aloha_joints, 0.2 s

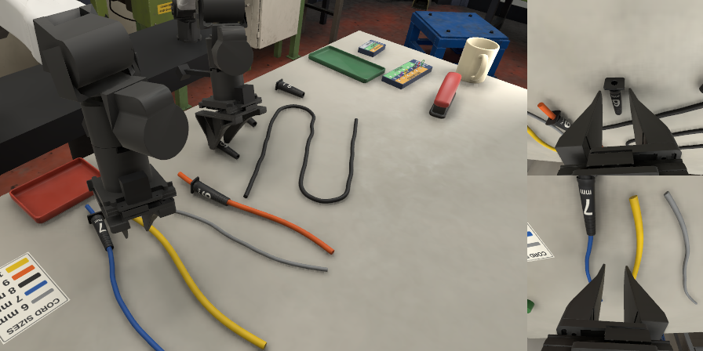R joints 1 50 49 68 95 22, 551 -294 57, 24 -9 -97, 38 93 0, 26. L joints 37 51 57 55 94 33, 464 -24 17, 29 -13 -95, 7 99 -12, 36. Camera 914 -521 497, -43 63 -64, 79 61 6
[0.651, 0.885, 0.988, 0.954, 1.638, 0.584, 0.48, 0.012, 0.865, 0.853, 1.181, 1.667, 0.387, 0.34]

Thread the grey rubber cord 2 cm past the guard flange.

[0.651, 0.875, 1.013, 0.932, 1.641, 0.579, 0.06, 0.066, 0.880, 0.805, 1.159, 1.655, 0.334, 0.34]
